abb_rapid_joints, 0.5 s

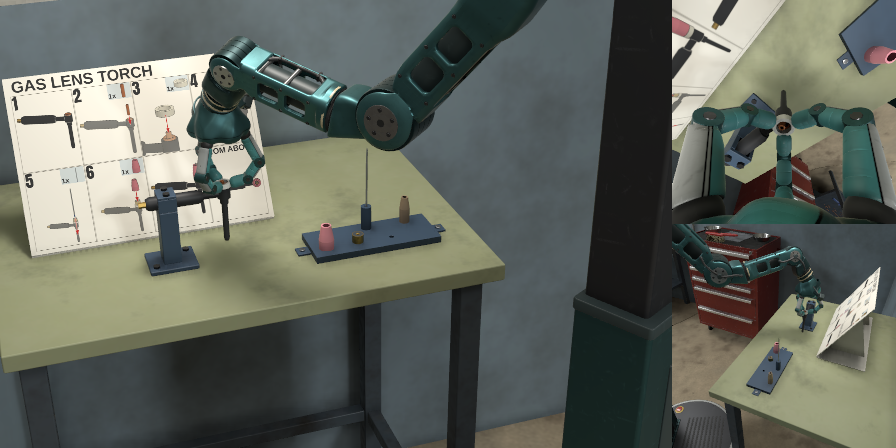R joints -15 31 73 -17 -68 -153, 602 109 982, 0 0 -100, -98 18 0, 20, tips 0 -19 135, 16 9 136, -16 9 136. Torso joints 823. Base. Camera -682 1144 1771, 62 -63 -46, -72 -70 -2
MoveAbsJ [-15.0,31.3,72.8,-17.2,-68.1,-153.3], vmax, fine, tool0;
g_MoveTo 20.3;
Set_thumb [0.0,-18.9,135.4];
Set_index [15.9,9.2,135.6];
Set_middle [-15.8,9.1,135.7];
Set_torso [822.7];
Set_base [0.0,0.0,0.0];

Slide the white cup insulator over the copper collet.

g_MoveTo 91.6;
Set_thumb [0.0,-64.6,155.5];
Set_index [55.2,31.4,155.5];
Set_middle [-55.1,31.3,155.5];
Set_base [-0.1,0.0,0.0];
